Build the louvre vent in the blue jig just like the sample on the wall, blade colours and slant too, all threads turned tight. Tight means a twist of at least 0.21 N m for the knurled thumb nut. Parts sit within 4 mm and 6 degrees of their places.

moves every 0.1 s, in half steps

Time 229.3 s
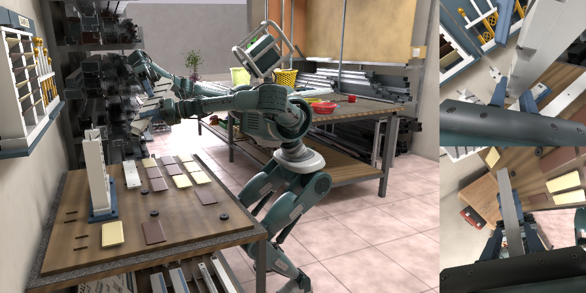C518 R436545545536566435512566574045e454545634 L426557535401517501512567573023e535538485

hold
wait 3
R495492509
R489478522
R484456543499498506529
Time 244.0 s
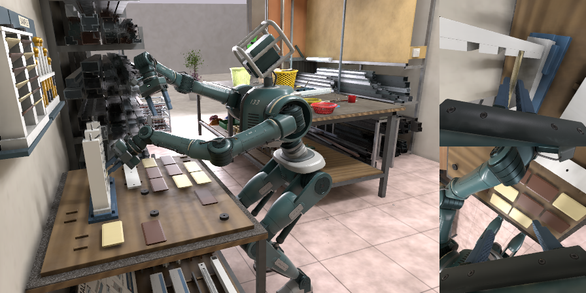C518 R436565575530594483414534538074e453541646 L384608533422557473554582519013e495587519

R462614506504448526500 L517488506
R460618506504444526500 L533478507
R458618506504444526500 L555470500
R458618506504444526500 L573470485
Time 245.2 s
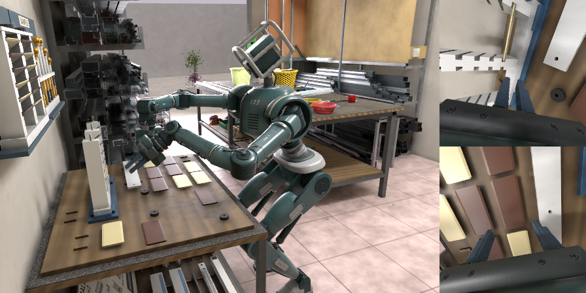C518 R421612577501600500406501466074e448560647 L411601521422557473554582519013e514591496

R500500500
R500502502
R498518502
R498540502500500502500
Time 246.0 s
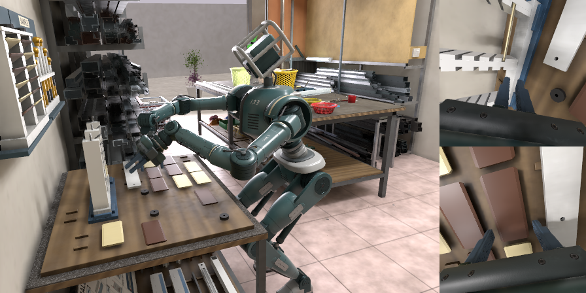C518 R420626578500600501406500466074e448567647 L411601521422557473554582519013e514591496

R500520500
hold
hold
R500500500500500502471
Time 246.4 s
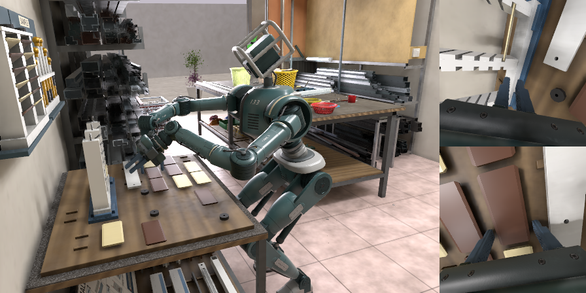C518 R420628578500600501406500466074e448568647 L411601521422557473554582519013e514591496

hold
hold
hold
hold
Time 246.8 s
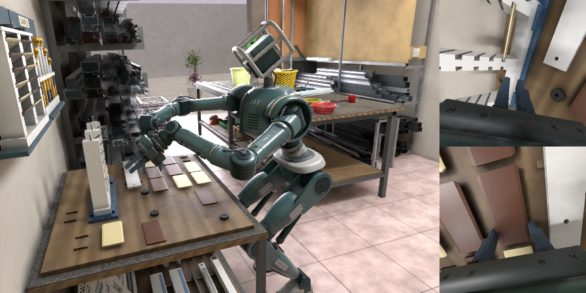C518 R420628578499600501406500466057e448568647 L411601521422557473554582519013e514591496

hold
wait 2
R500482500 L514486510498506502509
R502460498500502498500 L530468522497514505500
R506432489497510492500 L552444539491522509500
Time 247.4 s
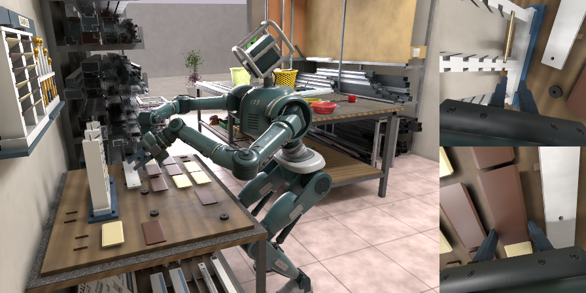C518 R420623577500600501406500467057e448567647 L415597524420555477553584514022e516590494

R513416480495518482500 L569428555488530512500
R523398466490532471500 L579418567486536514500
R530390455487542464500 L580418573486538514500e530470469
R531388451486546460500 L575426584486540514500
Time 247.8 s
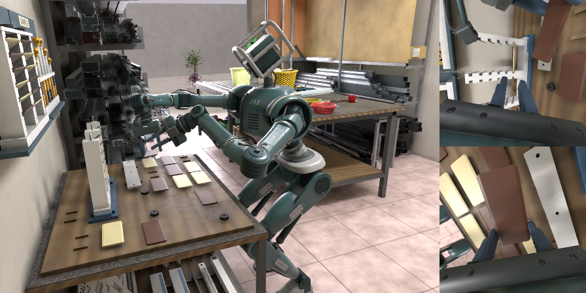C518 R425601570520597490402519491057e449560641 L431581538411544493545589492022e522586488

R529396453486544462500 L566440591486540514500
R523422464490534471500 L540470579488534514500
R513448478493522481500 L513498559491526509500
R506476487497510490500 L499510533497514505500
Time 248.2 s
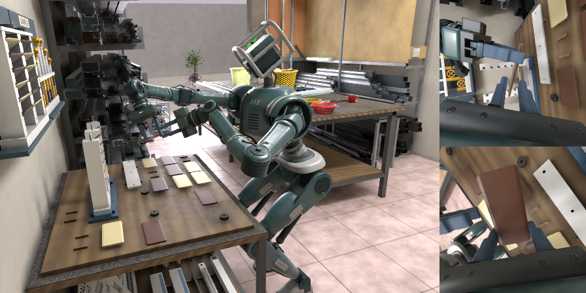C518 R429587563535591478408538510057e451555635 L438576553408537510534591477022e523585487

R501492496 L498504512
hold
L498502500500500500500
hold
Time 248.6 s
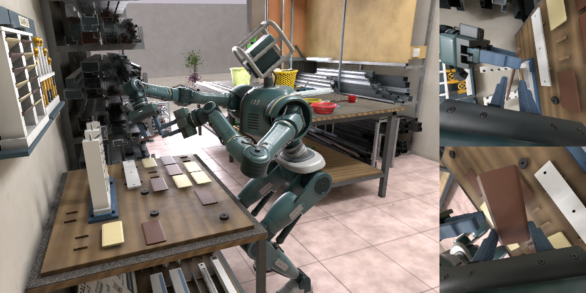C518 R429586563535591478408538510057e452555635 L438577554408537511534591476022e523586487

L500500500
R500500500
hold
L500500498
hold
L500500498
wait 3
L484506502500500498500
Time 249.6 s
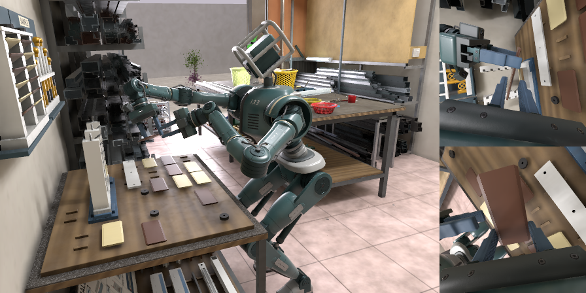C518 R429586563535591478408538510057e452555635 L438577553408537510534591476022e523586487

L466512503499498496500e480496513
L456518504e478500515
L460516506500500500478
L474512504
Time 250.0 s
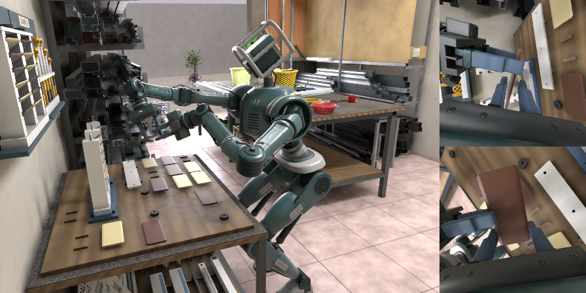C518 R429586563535591478408538510057e452554635 L430580554408538510535591476022e519586490

L490504501
hold
hold
hold
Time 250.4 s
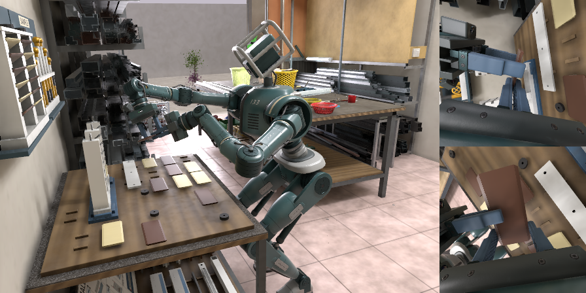C518 R429586563535591478408538510057e452554635 L429580554408538510535591476004e518586490

R500500500500500500517
hold
hold
hold
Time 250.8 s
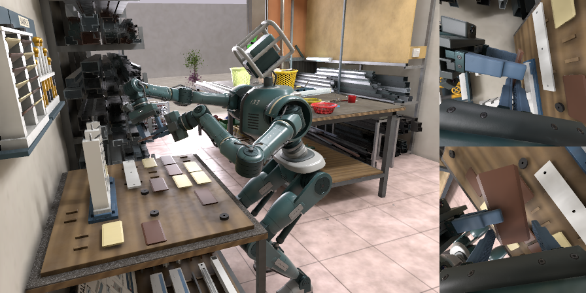C518 R429586563535591478408538510074e452555635 L429580554408538510535591476004e518586490

R498498500
hold
R498494502
R495480505
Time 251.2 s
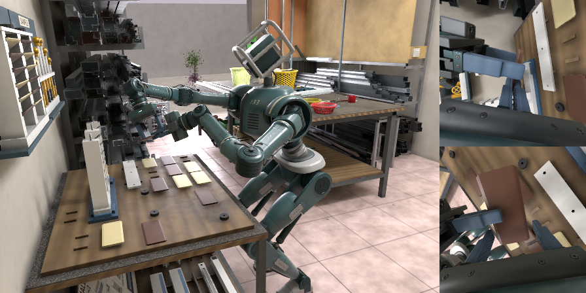C518 R429586563535591478408538510074e452554635 L429580554408538510535591476004e518586490

R492462513500500502500 L498500498500498500500
R512456539501492508500 L482506490504492497500
R536466565504482516500 L461512482507482493500
R551496585507474521500e482492608 L437520469510470488500
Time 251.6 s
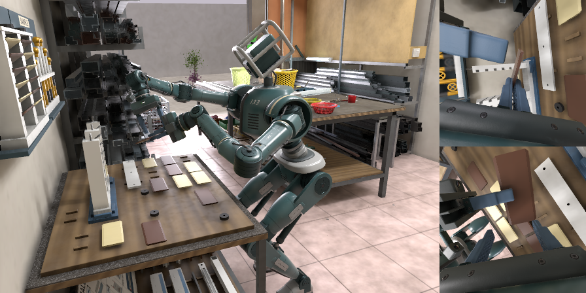C518 R431578570531593481406532505074e450551642 L425581552409540505539590481004e516587492

R556524591509472523500 L419524457514460486500
R544556591512470525500 L406530449516454485500e442492557
R525586587512468527500 L397534444518450483500e437486568
R501610577510468527500 L410532451516454485500e443484567
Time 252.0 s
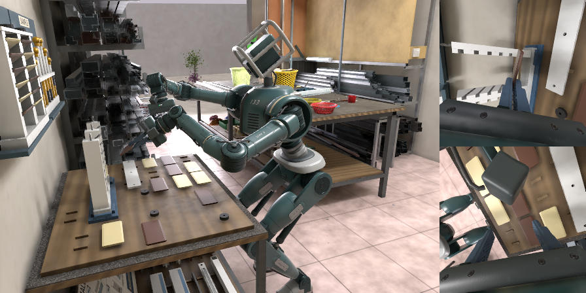C518 R440588589516598493402515486074e448553663 L406587542416551483551586505004e505586504

R481620563510468525500 L434522465513466490500
R472604545509472521500 L463510479505480495500
R474576528508480515500 L484502490502492498500
R484544515505490509500
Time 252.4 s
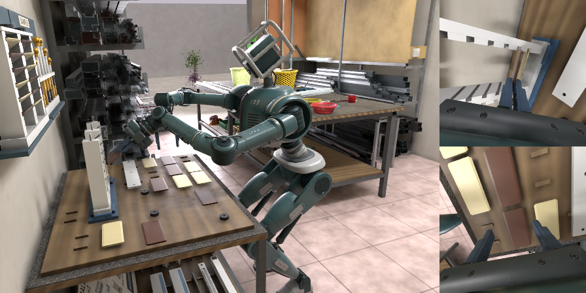C518 R435609599502600500405502468074e448562672 L397590537422556472553583519004e498584512

R493518505
R498502500500498502500
L500502500
hold
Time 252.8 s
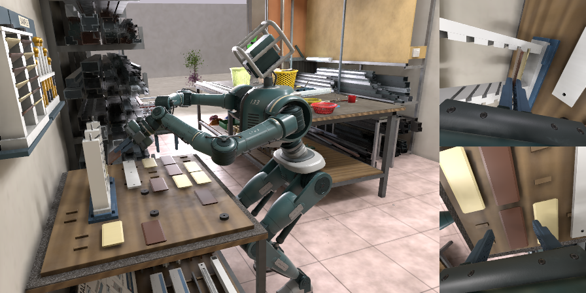C518 R435612599500600501406500465074e448562672 L397590537422556472553583519004e498584512

hold
hold
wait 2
R500520500 L494504499
R502542502498502500500 L486508498502500498500
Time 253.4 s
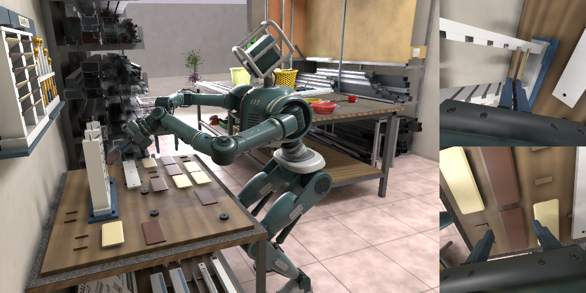C518 R435614599500600501406500466074e448563672 L396591537422556472553583519004e498584512

R502562502 L479512497
R500566502 L479512495
R500558500 L476518491
R500544500 L472522490
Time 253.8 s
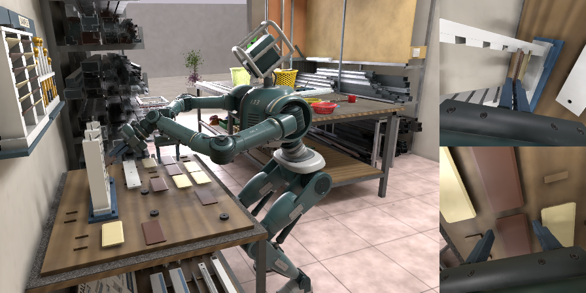C518 R435626600500600500406500466074e449569673 L391594535423557473554582520004e497584515

R500522500 L466526489
R500508500500500500471 L466526489
L472522490
L481514493
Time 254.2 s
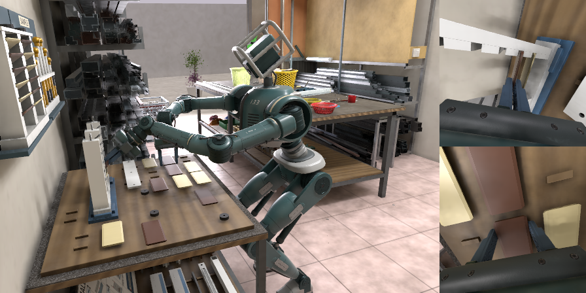C518 R435628600500600500406500466058e449570673 L385599533423557473554582519004e495584519

L489508496
hold
hold
hold
L502498500500500500510
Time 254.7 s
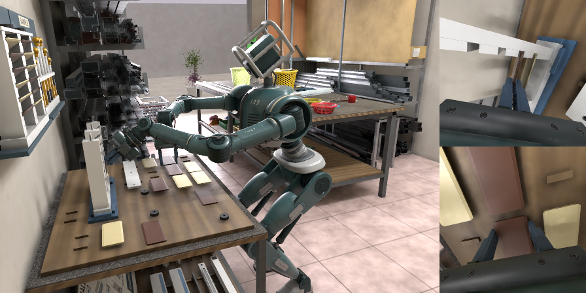C518 R435628600500600500406500466057e449570673 L384600533423557473554582519004e494584520

L502498500500500500509
hold
hold
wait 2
L511492504
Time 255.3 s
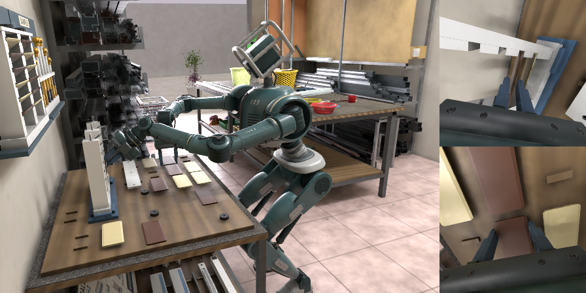C518 R435628600500600500406500466057e449570673 L384599533423557473554582519013e495584519

L526480510
R500488500 L549470519498506502509
R500466500 L577468531497516507500
R486456488498502500500 L601472544496530511500
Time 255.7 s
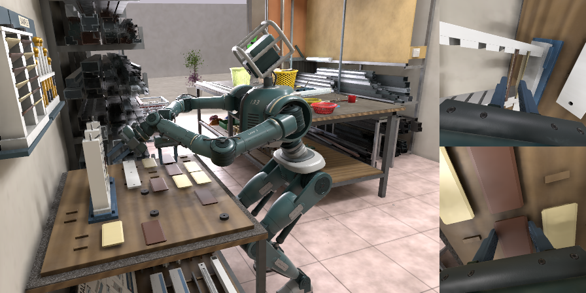C518 R435625600500600500406500466057e448569673 L394594537420555476553583516022e499586512

R463462467497506496500 L615480552494542513500e572526413
R452462434497516492500 L622488557492550515500e582522413
R462446405496528486500 L624490561492556517500e589520420
R479430386493542481500 L626488562493558519500e592516428
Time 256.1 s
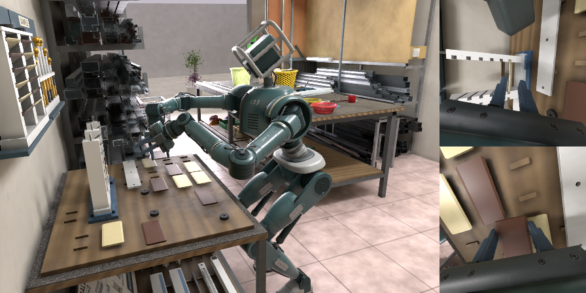C518 R427616587505600498403504477057e447565660 L419591548411545502545589494022e515591495

R495420382490554475500 L624484562493558519500e592504436
R503420386487562470500 L605484555492552517500e578496450
R505424398485566470500 L567482541494542513500e554488466
R504440419488558471500 L532488524497526508500e529488479
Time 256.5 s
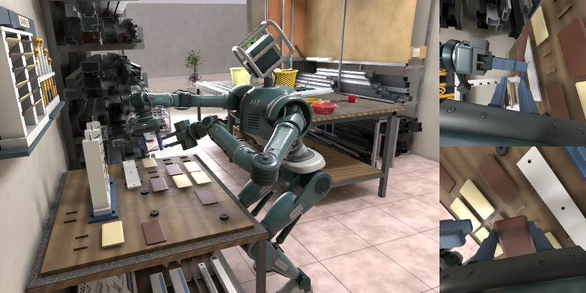C518 R427600564522596485405524518057e450560638 L440588559412535531529593476022e531591484

R504456443491542481500 L510492511499512504500e509490493
R504476469494524489500 L503498504e502496498
R500490488 Le502498498
R500498498500504498500
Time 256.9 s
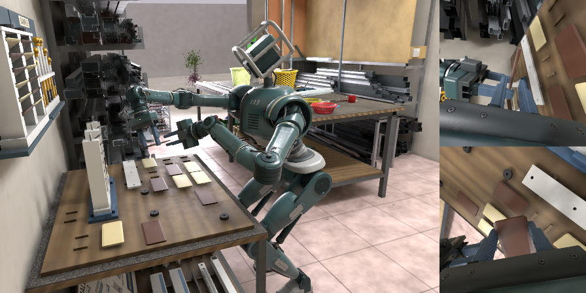C518 R427594556527593475413534536057e452558632 L441587561413534536526593474022e532590483

hold
hold
hold
L483506507500502498500
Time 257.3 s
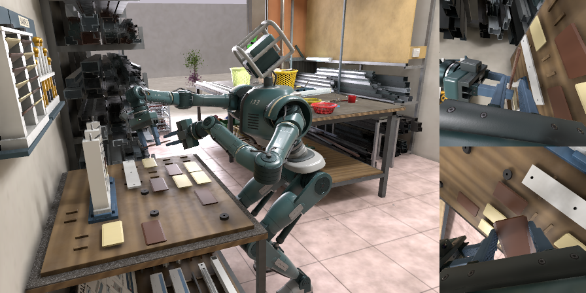C518 R427594556527593475414534537057e452558632 L441587560413534536526593474022e532590483

L466512513499502496500
R498500500 L458516516
L462516516502500498478
L477512509
